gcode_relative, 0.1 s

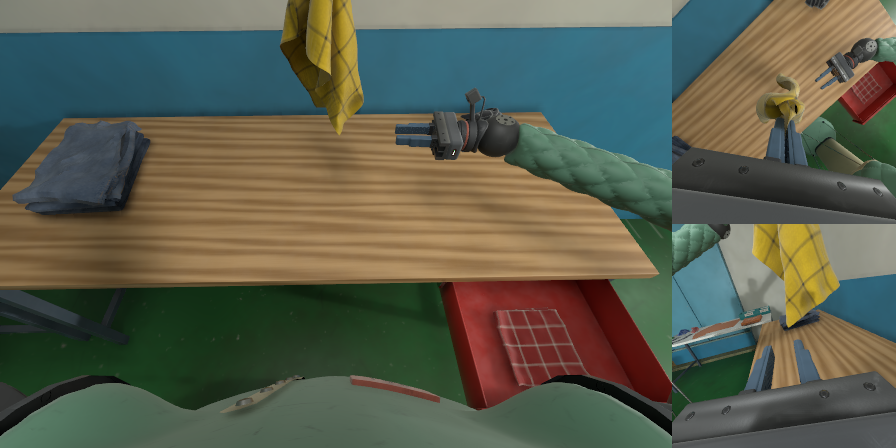R 665 -148 1090, 8 100 -3, 100 -8 0, 28. L 710 45 1422, 15 -21 -97, -82 -58 0, 2. Base. Head 0 54. Camera 136 -3 1495, 58 0 -82, 0 -100 0

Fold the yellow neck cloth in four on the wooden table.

T1 G91 G1 X0.1 Y1.0 Z0.1 A0.5 B-0.2 C0.0 S28.3
T2 G91 G1 X-0.2 Y0.2 Z0.8 A0.0 B0.0 C-0.8 S0.0
